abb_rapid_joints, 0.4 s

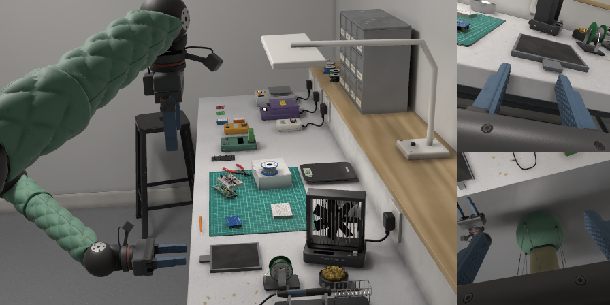R joints 99 38 -84 106 -81 99 -111, 733 -98 446, 0 0 -100, 0 -100 0, 110. L joints 8 42 -48 111 -63 -50 99, 700 220 6, 100 0 0, 0 -100 0, 52. Torso joints 810. Camera 823 -1182 818, 1 93 -36, 100 -3 -5
T_ROB_R: MoveAbsJ [98.5,38.0,-84.3,106.3,-80.7,98.5,-110.7], vmax, fine, tool0;
T_ROB_R: g_MoveTo 110.0;
T_ROB_L: MoveAbsJ [7.7,41.7,-48.1,111.1,-63.1,-50.2,98.6], vmax, fine, tool0;
T_ROB_L: g_MoveTo 52.0;
Set_torso [809.7];

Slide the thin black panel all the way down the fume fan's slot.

T_ROB_L: MoveAbsJ [8.7,41.7,-48.0,112.4,-59.3,-50.2,95.1], vmax, fine, tool0;
